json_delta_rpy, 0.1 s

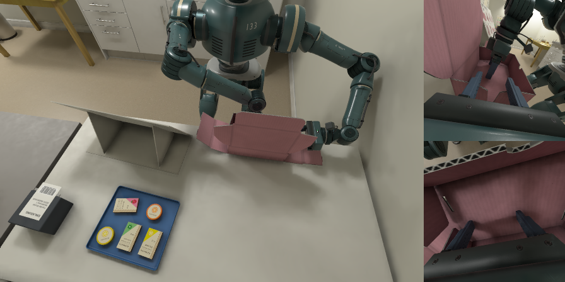R 402 110 16, 18 0 -98, 1 100 0, 91. L 392 257 81, 0 -98 -19, -100 0 -1, 52. Base. Camera 891 44 738, -54 -10 -83, -16 99 -1

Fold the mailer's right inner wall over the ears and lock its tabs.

{"right": {"position": {"x": 0.1, "y": 0.0, "z": 1.3}, "grip": 0.84}, "left": {"position": {"x": -0.1, "y": 0.2, "z": -3.3}, "rotation": {"roll": 0.0, "pitch": -0.7, "yaw": -0.2}, "grip": 0.46}}
